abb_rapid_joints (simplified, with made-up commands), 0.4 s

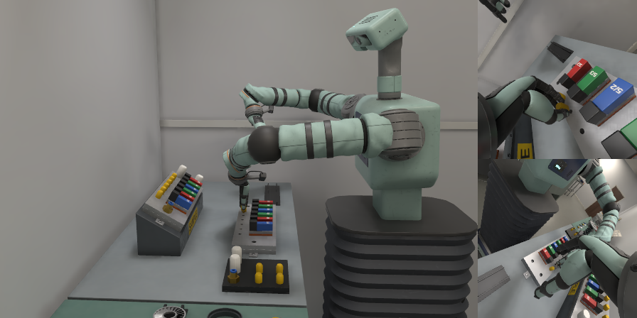R joints 50 86 -38 106 160 -102 -42, 376 -301 218, 0 0 -100, -28 96 0, 80, tips 13 -7 104, 18 86 105, 4 86 105. L joints 88 21 -91 81 114 -41 -12, 428 -125 62, 0 0 -100, 1 100 0, 10, tips 13 -27 104, 18 -51 105, 3 -49 105. Torso joints 310. Base. Camera 344 1320 549, 7 -97 -22, -100 -7 0
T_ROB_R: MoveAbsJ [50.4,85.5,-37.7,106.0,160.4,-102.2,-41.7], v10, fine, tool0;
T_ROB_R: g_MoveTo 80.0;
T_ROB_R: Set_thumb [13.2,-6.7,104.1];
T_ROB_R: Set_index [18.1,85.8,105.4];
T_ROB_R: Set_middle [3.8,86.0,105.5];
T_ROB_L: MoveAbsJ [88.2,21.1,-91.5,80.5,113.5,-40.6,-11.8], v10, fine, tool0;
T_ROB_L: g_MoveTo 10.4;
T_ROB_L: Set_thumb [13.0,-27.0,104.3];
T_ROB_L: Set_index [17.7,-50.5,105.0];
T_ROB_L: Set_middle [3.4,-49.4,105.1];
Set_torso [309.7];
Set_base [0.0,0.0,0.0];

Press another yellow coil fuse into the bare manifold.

T_ROB_R: Set_thumb [13.2,-7.3,104.3];
T_ROB_R: Set_index [18.2,85.9,105.7];
T_ROB_R: Set_middle [3.7,85.9,105.5];
T_ROB_L: MoveAbsJ [88.2,21.6,-91.5,81.0,113.4,-40.5,-11.7], v10, fine, tool0;
T_ROB_L: g_MoveTo 0.0;
T_ROB_L: Set_thumb [13.1,-34.3,102.3];
T_ROB_L: Set_index [17.4,-45.9,103.3];
T_ROB_L: Set_middle [3.3,-45.1,103.3];
Set_base [0.0,-0.1,0.0];
